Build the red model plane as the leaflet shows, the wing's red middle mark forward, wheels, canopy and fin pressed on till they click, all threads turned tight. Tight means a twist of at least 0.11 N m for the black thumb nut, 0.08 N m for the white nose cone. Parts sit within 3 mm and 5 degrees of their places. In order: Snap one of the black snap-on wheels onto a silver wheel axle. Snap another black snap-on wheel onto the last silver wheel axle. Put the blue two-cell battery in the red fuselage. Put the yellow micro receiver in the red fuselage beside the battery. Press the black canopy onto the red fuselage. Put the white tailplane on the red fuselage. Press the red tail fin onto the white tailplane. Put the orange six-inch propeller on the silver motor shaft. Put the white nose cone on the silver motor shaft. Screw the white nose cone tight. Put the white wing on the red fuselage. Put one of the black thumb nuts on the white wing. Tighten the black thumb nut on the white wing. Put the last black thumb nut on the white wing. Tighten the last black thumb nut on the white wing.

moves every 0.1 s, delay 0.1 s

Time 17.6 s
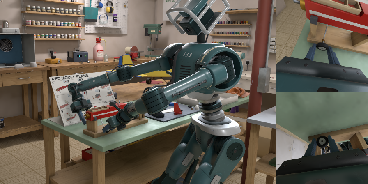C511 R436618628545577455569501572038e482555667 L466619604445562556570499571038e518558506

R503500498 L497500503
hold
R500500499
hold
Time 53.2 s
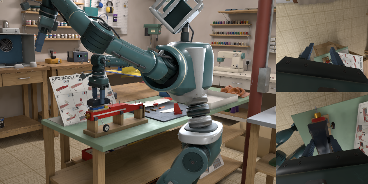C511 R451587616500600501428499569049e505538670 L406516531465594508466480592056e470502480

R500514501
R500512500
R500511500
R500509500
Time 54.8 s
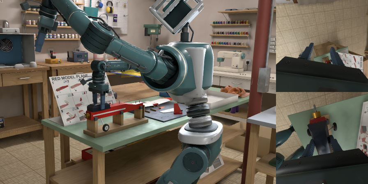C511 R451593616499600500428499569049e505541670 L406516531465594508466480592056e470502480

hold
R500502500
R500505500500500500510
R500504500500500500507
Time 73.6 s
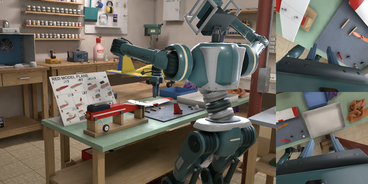C511 R641515772492593535575482564056e691510713 L533594687500600499536501593029e479517641

L549513529501476499500e537508545
L547515529501476499500e540509541
L546516529501477499500
L543515527501479499500
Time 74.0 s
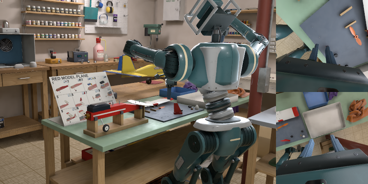C511 R641515772492593535575482564056e691510713 L555600700499600499499501600024e495520662

L530513521501485500500
L518512514501491500500
L508508507
L502502502500499500500
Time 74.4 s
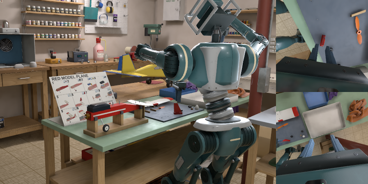C511 R641515772492593535575483564056e691510713 L569606709500600500476500597024e509525672

hold
hold
L498509501
L497519501500500499500
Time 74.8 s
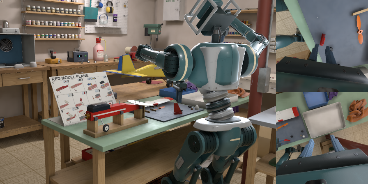C511 R641515772492593535575483564056e691510713 L570607709500600500475500597024e510525672

L498526500
L499526500
L500523500
L500518500
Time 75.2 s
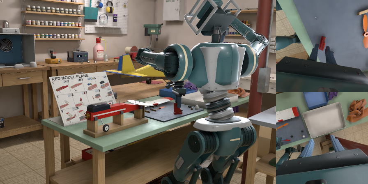C511 R641515772492593535575483564056e691510713 L569616710501600499475501597024e510531673

L500513500
L500510500
L500506500
L500502500
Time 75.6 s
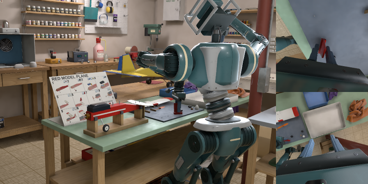C511 R641515772492593535575483564056e691510713 L569623710501600500475501597024e511535673

hold
L500500500500500500476
hold
hold
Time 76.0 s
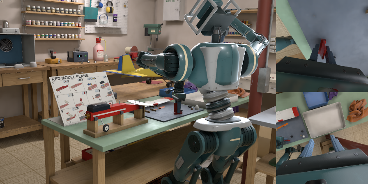C511 R641515772492593535575483564056e691510713 L569623710501600500475501597022e511536673

hold
hold
hold
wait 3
L497491499500496500500
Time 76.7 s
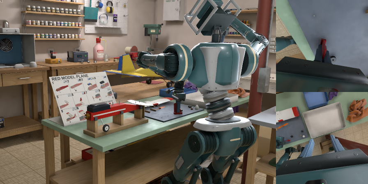C511 R641515772492593535575483564056e691510713 L569623710501600500475501597003e511536673

L494481496500490500500
L488479493500480500500
L483482490500472500500e483481490
L480484488500468500500e481483488
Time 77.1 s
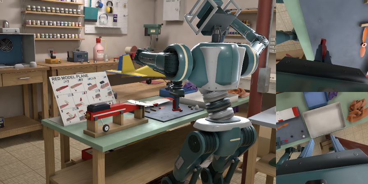C511 R641515772492593535575483564056e691510713 L565616707501600500454500589003e507532671

L480485488500468500500
L480485488500467500500
L481486488499467500500
L481486488499467500500
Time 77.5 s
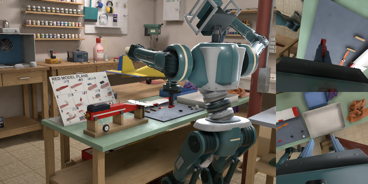C511 R641515772492593535575483564056e691510713 L557610703501600500421500561003e499525665

L481487488500467500500
L482488489500468500500
L482489489499468500500e486488484
L482489489500468500500
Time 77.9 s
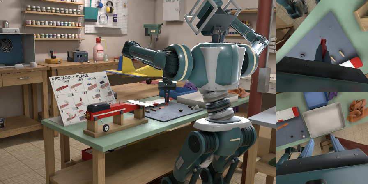C511 R641515772492593535575483564056e691510713 L548604697501600500400501510003e491521658

L482489488500467501500
L481489488499467500500
L482489489500468500500
L482489489500467500500
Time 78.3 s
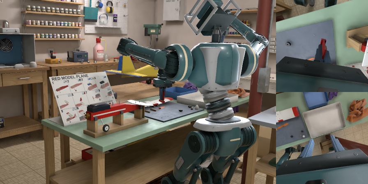C511 R641515772492593535575483564056e691510713 L540599692500600500408500461003e485516650

L481490488500467500500
L481491488500468500500e490492480
L481490488500468500500e492491480
L482490488499468500500
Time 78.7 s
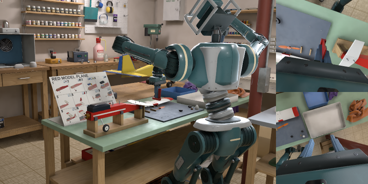C511 R641515772492593535575483564056e691510713 L533595687500600501433500425003e479513641

L481491488499467500500
L480491488500467500500
L480492487500467500500
L480492487500467500500
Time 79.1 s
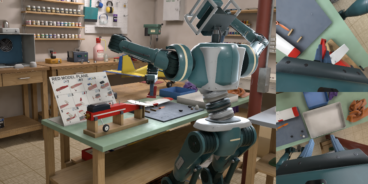C511 R641515772492593535575483564056e691510713 L523590681500600500483500401003e475512630

L479493487500467500500e493497474
L478494487500468500500
L477495486500468500500
L477497486500468500500
